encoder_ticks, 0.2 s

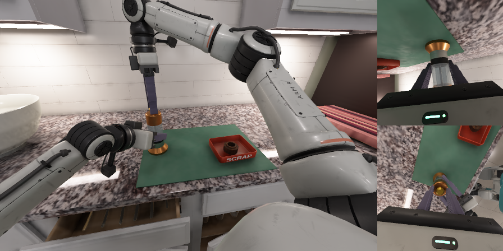R joints 128 35 -107 63 115 -109 -38, 521 -289 181, 0 0 -100, -91 41 0, 38. L joints 77 -6 -71 78 54 -49 21, 522 -290 69, 39 -78 -50, 89 45 0, 52. Torso joints 269. Base. Head -46 29. Camera 133 -65 350, 61 -63 -48, -72 -70 0
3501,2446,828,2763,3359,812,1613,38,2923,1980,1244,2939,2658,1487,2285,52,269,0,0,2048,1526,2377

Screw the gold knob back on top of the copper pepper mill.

3479,2450,874,2763,3328,793,1287,38,2923,1979,1244,2936,2661,1487,2283,40,268,0,0,2048,1526,2377
